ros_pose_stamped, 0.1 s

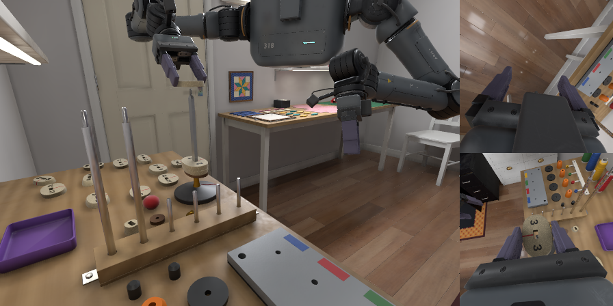R 494 -133 295, 38 64 -67, 86 -51 0, 57. L 329 224 123, 31 18 -93, 95 -10 30, 94. Base. Camera 962 201 297, -85 -42 -31, -44 90 -2
right_pose: {position: {x: 0.4938, y: -0.1330, z: 0.2954}, orientation: {x: -0.794, y: -0.453, z: -0.352, w: 0.202}}
right_gripper: {position: 0.0568}
left_pose: {position: {x: 0.3294, y: 0.2238, z: 0.1226}, orientation: {x: 0.720, y: 0.669, z: 0.177, w: 0.042}}
left_gripper: {position: 0.0940}
base: {forward: 0.0000, left: 0.0000, turn_left: 0.000}

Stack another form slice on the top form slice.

right_pose: {position: {x: 0.4947, y: -0.1313, z: 0.2948}, orientation: {x: -0.794, y: -0.452, z: -0.353, w: 0.201}}
right_gripper: {position: 0.0525}
left_pose: {position: {x: 0.3292, y: 0.2236, z: 0.1225}, orientation: {x: 0.721, y: 0.669, z: 0.177, w: 0.042}}
base: {forward: 0.0001, left: 0.0002, turn_left: 0.000}
